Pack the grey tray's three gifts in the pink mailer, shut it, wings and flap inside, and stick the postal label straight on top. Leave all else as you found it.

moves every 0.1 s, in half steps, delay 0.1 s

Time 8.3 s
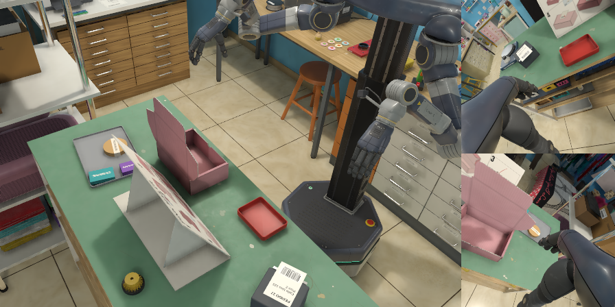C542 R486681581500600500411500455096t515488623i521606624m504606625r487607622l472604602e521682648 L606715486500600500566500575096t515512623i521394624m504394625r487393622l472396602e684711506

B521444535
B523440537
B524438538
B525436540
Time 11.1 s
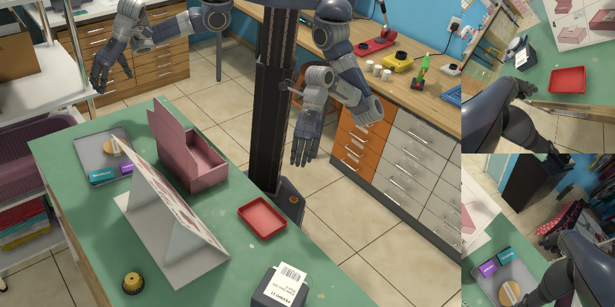C542 R412683540500600500435500424096t515488623i521606624m504606625r487607622l472604602e420684617 L559717499500600500531500595096t515512623i521394624m504394625r487393622l472396602e625713548

R501552502e503550501 L501552502e499548507
R504550502e503548501 L501552502e499548507
R504542502e500544500 L503544501e499544503
R501536502e499540498 L503538501e499540498
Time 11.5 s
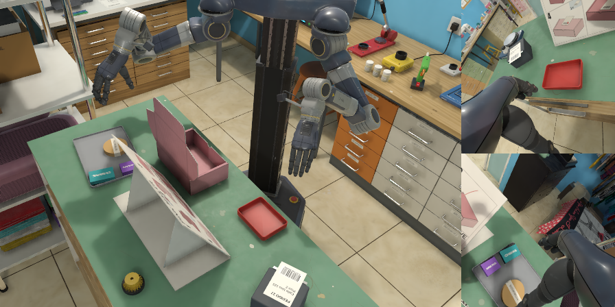C542 R411693539500600500435501424096t515488623i521606624m504606625r487607622l472604602e420695617 L558727499500600500531500595096t515512623i521394624m504394625r487393622l472396602e625723549

R501536502e499538498 L501536502e501538497
R501538502e499538498 L501538502e499538498
R501538502e499538498 L502538503e499540498
R502530503e497534495 L502530503e500536491
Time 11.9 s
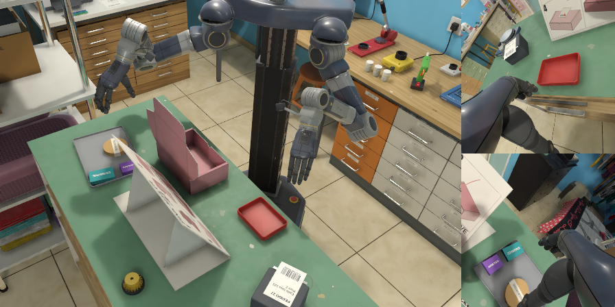C542 R411703539500600500435500424096t515488623i521606624m504606625r487607622l472604602e420703617 L559736499500600500531500595096t515512623i521394624m504394625r487393622l472396602e625732549

R504514502e497520495 L501516502e500520488
R503502501
hold
hold
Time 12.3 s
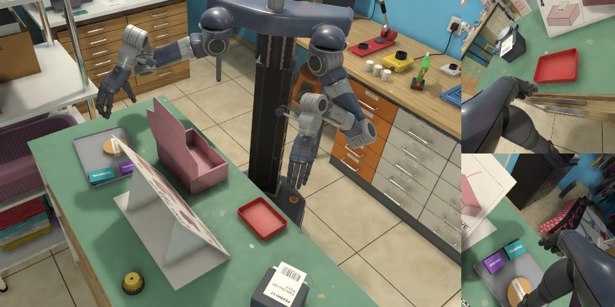C542 R412707539500600500435500424096t515488623i521606624m504606625r487607622l472604602e419708617 L558741499500600500531500595096t515512623i521394624m504394625r487393622l472396602e625737548

hold
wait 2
Ri501500500r500489501l500498501
Ri502500500m501500500r500458494l502476507
Ri502500500m502500500r502437467l506446496
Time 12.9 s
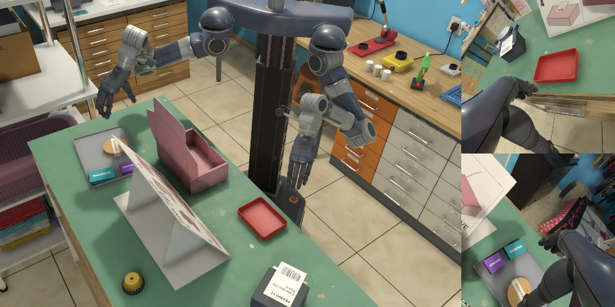C542 R411707539500600500435500424096t515488623i521606624m504606625r488604622l472604603e420708617 L559741499500600500531500595096t515512623i521394624m504394625r487393622l472396602e625737548

Rm502500500r503451448l507440468
Rl505463455
Rl501490466
Rl500500486
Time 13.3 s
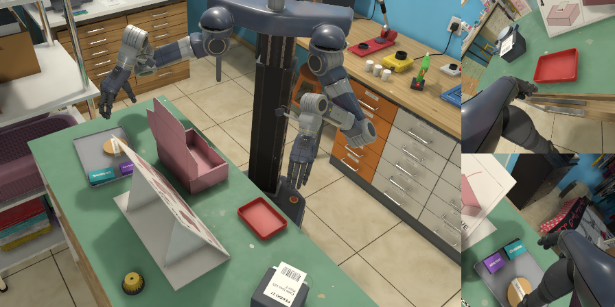C542 R411707539500600500435500424096t515488623i523606624m506606625r490540574l479538576e420708617 L559741499500600500531500595096t515512623i521394624m504394625r487393622l472396602e625737548

Rt500501500i500499500m500499500r500500495l500501494
R502506499500494500500
R504518495500484500500i501498501
R504530491500472500500t500503501i501498501m500497500
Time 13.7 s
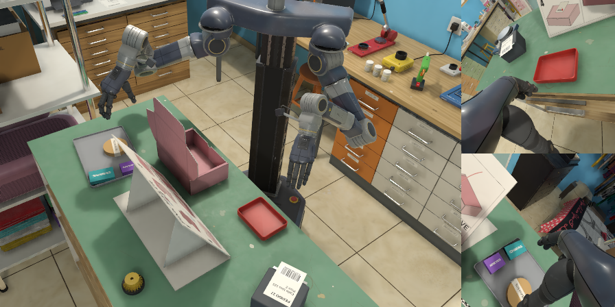C542 R412707539500600500437500422096t515489623i523604624m506606625r490540567l479539560e420708617 L559741499500600500531500595096t515512623i521394624m504394625r487393622l472396602e625737548

R502538487500464500500t500503501i500497501m500499500
R503542485498460501500t500505501i500496500m500495500
R505544484498460501500t500507501i500499500m500498500
R505544484500460500500t500517503i500494502m500493501r500501498l500500498
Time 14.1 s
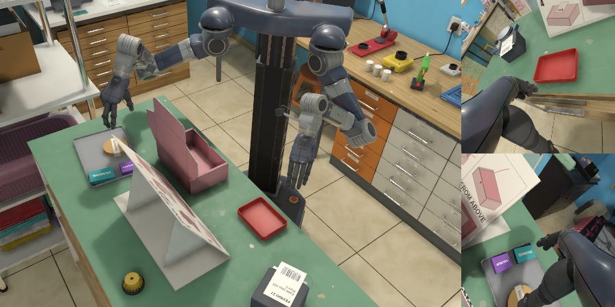C542 R412714537500600501454501411096t515491624i524602626m506604625r490540566l479539560e422715619 L559741499500600500531500595096t515512623i521394624m504394625r487393622l472396602e625737548

R505542484500460500500t500502500i500498500m500498500r500501500l501500500
R505542484498458501500t500509501i499493501m500494500r500500499l500500499e507516501
R505544484497458499500t500495498i500502498m500497499r500500501l500500501e506512499
R503544485500460500500t500499499i500498498m500495500
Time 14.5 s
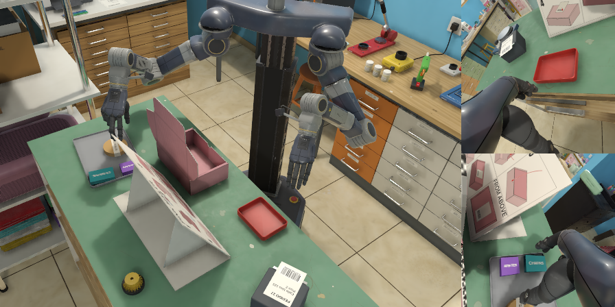C542 R413725532500600500488500401079t515502626i523594628m506598626r490541566l479539559e424719619 L559741499500600500531500595096t515512623i521394624m504394625r487393622l472396602e625737548

R505542484500460500500t500498499m500495500
R505544484500460500500t500503500m500495500
R505544484498460501500m500495500
R505542484498460501500t500503500i500497500m500496500
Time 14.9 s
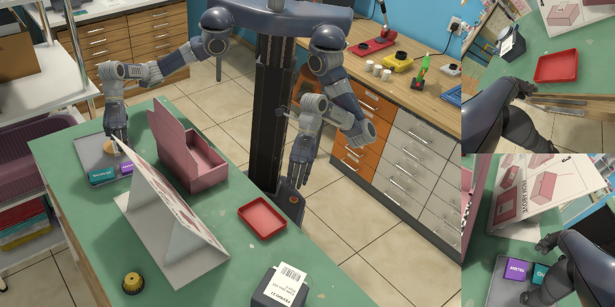C542 R413734529500600501515501401075t515501625i523591626m506592625r490541566l479539560e426721617 L559741499500600500531500595096t515512623i521394624m504394625r487393622l472396602e625737548

R503542485500460500500t500503500m500496500
R504536486500464500500i500496500
R504528491498472501500t500503500i500497500
R502516496498484501500i500497500
